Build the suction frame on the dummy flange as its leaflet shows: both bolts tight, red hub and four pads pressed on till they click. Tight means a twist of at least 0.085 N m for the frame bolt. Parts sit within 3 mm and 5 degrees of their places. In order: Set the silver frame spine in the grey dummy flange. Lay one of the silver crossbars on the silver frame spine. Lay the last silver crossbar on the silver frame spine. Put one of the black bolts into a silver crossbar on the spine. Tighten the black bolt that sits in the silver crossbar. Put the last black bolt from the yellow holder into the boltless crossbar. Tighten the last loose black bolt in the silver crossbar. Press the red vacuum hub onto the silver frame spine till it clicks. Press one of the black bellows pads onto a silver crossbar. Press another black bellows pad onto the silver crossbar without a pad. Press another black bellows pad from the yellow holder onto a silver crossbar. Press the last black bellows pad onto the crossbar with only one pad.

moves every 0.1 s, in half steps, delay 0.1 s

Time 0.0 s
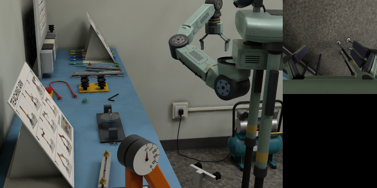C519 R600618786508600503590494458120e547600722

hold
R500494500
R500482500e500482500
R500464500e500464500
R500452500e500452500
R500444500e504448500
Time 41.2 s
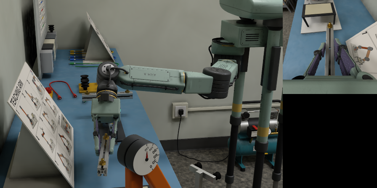C519 R475628511501564423400500498025e563599575

hold
hold
R500494525500516500500
R503490550500532500500
R506488563500540500500
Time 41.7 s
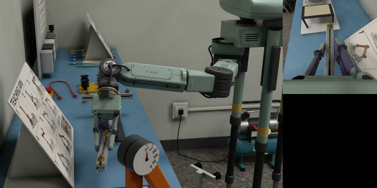C519 R475627514496564423400500506025e564599574

R504490561502540499500
R502492562502542499500
R502490562500540500500
R504490561500540500500
R504488563500540500500
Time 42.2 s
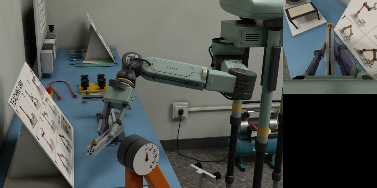C519 R476624531469564430409500541025e582599571

R504490561502540500500
R502490562502542500500
R502490560500540500500
R504490563500540500500
R504490563500540500500
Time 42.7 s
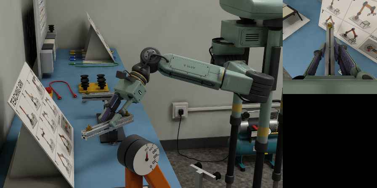C519 R477621546446564445429500570025e596602570

R504492563502542500500
R504492563502542500500e534508506
R505494559500540500500e532510505
R503498556500540500500e526514504
R504502554500540500500
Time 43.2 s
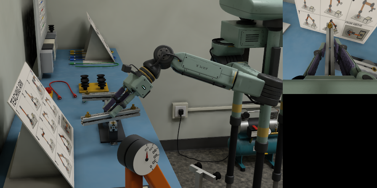C519 R478620562430564468458500591025e606605572

R502508544500534500500
R501512531500526500500
R502512519502518500500
R502512511502512500500
R501512504500508500500
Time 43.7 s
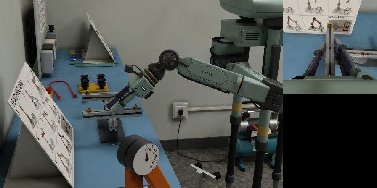C519 R478622571425564486482500598025e610610572

R500510502500506500500
hold
hold
hold
R502502500
R502506500
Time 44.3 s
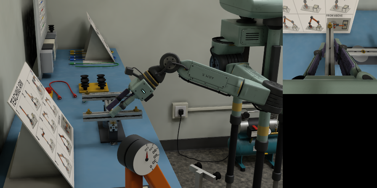C519 R478624572424564489485500599025e611612573

R502506499
R500504498
R500504500
R500508500
R502510500
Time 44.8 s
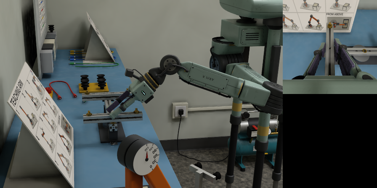C519 R478625571424564489485500599025e611613573

R502512500
hold
R500504500
R500502500
hold
R500502500500500500516
hold
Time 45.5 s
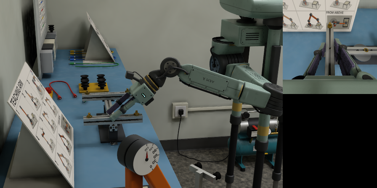C519 R479627572424564489485500599025e611614573

hold
hold
hold
R500500500
hold
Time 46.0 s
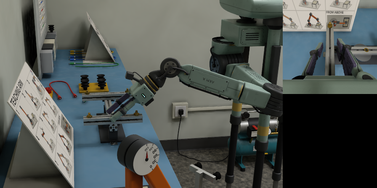C519 R479628572424564489485500599041e612614573

hold
R500466500
R500432500
R500422502
R500438502
R498464500
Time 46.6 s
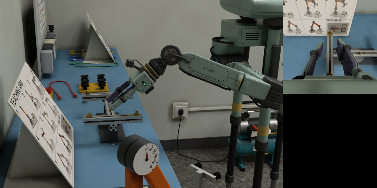C519 R479616572424564489485500599041e610608572

hold
hold
hold
B504498500
B515493500
B530486500
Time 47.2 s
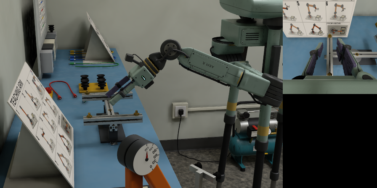C519 R478612572424564489485500599041e609605572

R495504503 B542481500
B547479501
B543481501
B535484501
B520491500
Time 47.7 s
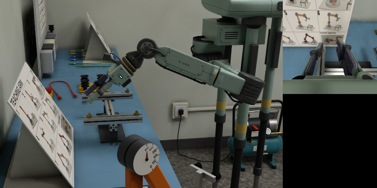C519 R457613577424564489485500599041e588605578

hold
hold
hold
hold
hold
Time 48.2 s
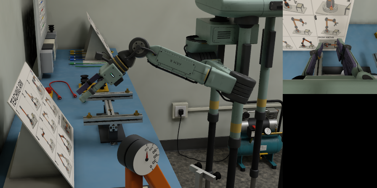C519 R453612578424564489485500599041e583605579

hold
R497500505500500498485
R475506537502500490500
R454512573502500482500
R441514595503498478500
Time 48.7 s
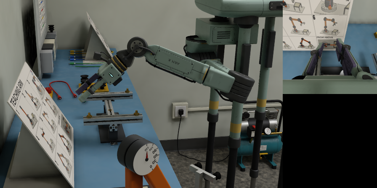C519 R451613581426566489485499599035e581604579

R440514597504498476500
R440512597504498476500
R441514595504498476500
R438514596503500478500
R441514593503500478500
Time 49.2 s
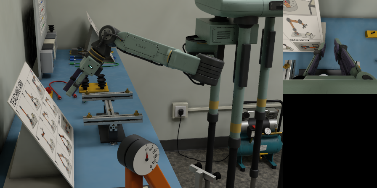C519 R435617606441580490483500599026e553589580

R441512595503498478500
R443514595506498477500
R440514599506500477500
R441514593503500478500
R441512593503498478500
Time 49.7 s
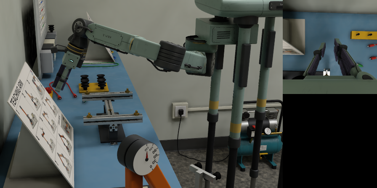C519 R420621631460591493483500598026e522581591

R443514595506498477500
R445520592506498475500
R450524583504498472500
R461528563504498472500
R473530543504500472500
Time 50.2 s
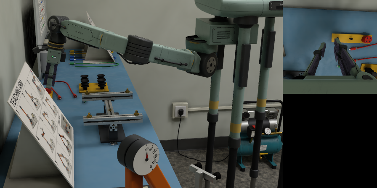C519 R405625654482598496481500598026e496580614

R487528522506500477500
R496520507504500484500
R501512502502498492500
hold
R500500500500500500500
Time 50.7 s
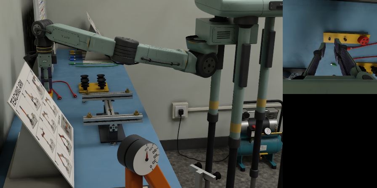C519 R402631660500600500480500598026e485584628

hold
hold
R498520500
R497538497
R497544497
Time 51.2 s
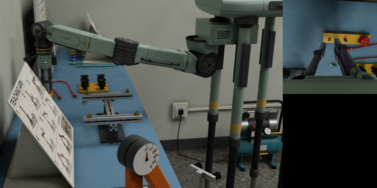C519 R402633660500600500480500598026e485585628

R499536498
R502524500
R500516500
R500510500
R500504500
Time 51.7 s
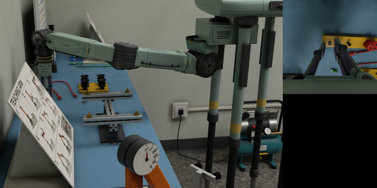C519 R402641660500600500480500598026e485589626

hold
R500498500500500500474
hold
R500500500
hold
hold
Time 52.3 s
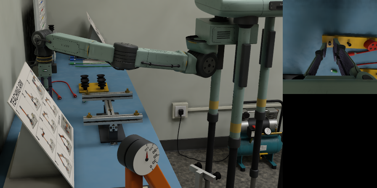C519 R402641660500600500480500598015e485589626

hold
hold
hold
R500484500
R500464500
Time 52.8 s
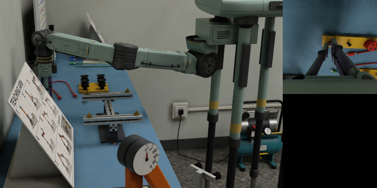C519 R402641660500600500480500598008e485589626

R500450500
R500452500
R500470500
hold
hold
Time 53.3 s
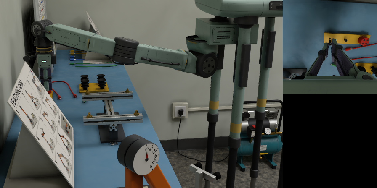C519 R402631660500600500480500598008e485585628

R500500500
R504496499500496500500
R531474489500474500500
R561452475500448500500
R584448466500428500500
R593462462500420498500
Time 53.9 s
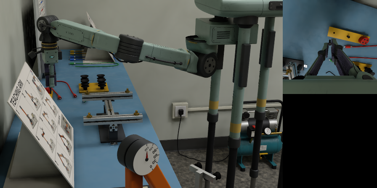C519 R410625656499600500457500590008e490581622

R599472462502414499500e574474423
R601474462503412497500
R599474462503416497500
R597474461501416496500
R597476461500414498500
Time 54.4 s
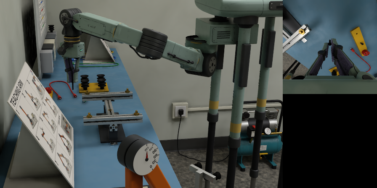C519 R435617647499600500407499537008e510573603

R599476464500414498500e587484455
R597478463502416499500e586494457
R593482464502418499500e590486466
R575492470501430496500
R556500478501444496500
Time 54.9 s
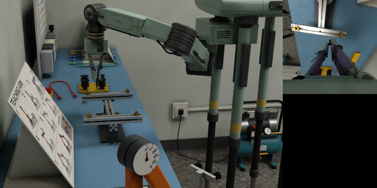C519 R459612637498600500406498465008e534567592

R538506486500460498500
R525508491500472500500
R514510495500482498500
R507512496500488498500
R504512499500492500500
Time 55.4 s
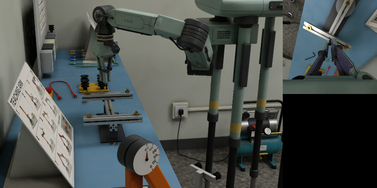C519 R467614635500600500421500439008e545563590

R502510500
R500506500500498500500
hold
hold
hold
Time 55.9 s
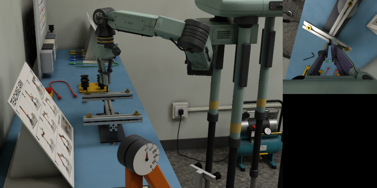C519 R467616634500600500422500437008e545563590

R500502498500492500500
R501504496500488500500
R500504498500490500500
R500504500
R500506500
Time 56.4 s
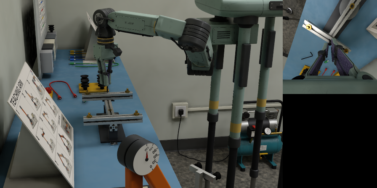C519 R467616634500600500427500432008e546563590

R500508500
R500510500
R500510500
hold
R500502500
